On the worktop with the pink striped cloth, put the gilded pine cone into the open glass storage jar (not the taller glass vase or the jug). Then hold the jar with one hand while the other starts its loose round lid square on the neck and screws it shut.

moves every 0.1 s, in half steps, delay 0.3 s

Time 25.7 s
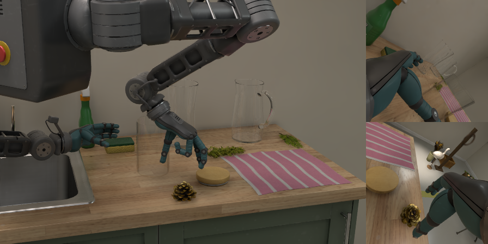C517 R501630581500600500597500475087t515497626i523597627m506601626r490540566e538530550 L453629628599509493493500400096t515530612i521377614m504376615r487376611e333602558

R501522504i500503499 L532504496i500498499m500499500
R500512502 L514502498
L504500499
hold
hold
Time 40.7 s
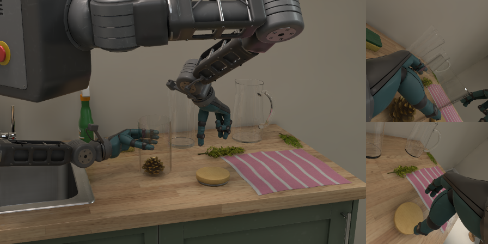C517 R523624610500600500570500571079t515500625i524594626m506594625r490540566e548527527 L479631626600504494494503400094t513511623i520401626m504402626r487403622e357608559

R500504500
hold
hold
hold
hold
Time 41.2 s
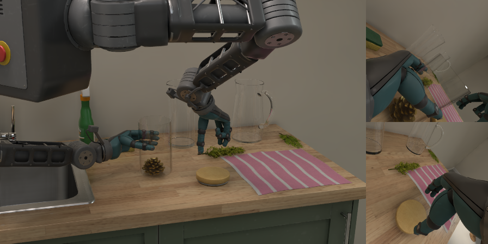C517 R523627610500600500570500571079t515500625i524594626m506594625r490540566e548529528 L479631626600504494494503400094t516511623i520401626m504402626r487404622e357608559

Rt500496499i499506498m500502499r500500502
Rt499484496i499518493m500512496r499500513 Lt497469502r501507501
Rt499473491i498528487m499521493r497525542
Rt502471485i498527485m498529487r497562546
Rt500480487i498518488m498520490r498587520
Rt499490491m499513492 Lt496470502
Rt499495495m499507495
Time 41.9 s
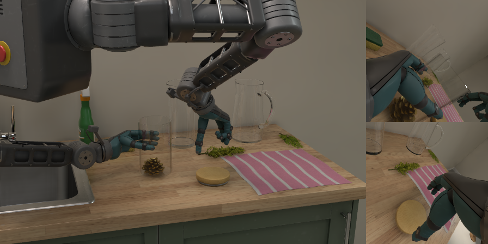C517 R523627610500600500570500571096t514484621i523612619m506606622r489542585e548528528 L479631626600504494494503400094t516510623i520401626m504402626r487403623e357608559

Rt500498497r501509495
R498502500t501503502i500493505m500495504r500497503 Lt495470502
R498510500t500505505i500489509m500495505r500491508
R498522502t500505504i500495504m500495504r500495504
R496540502t500504503i500496504m500495504r500495504
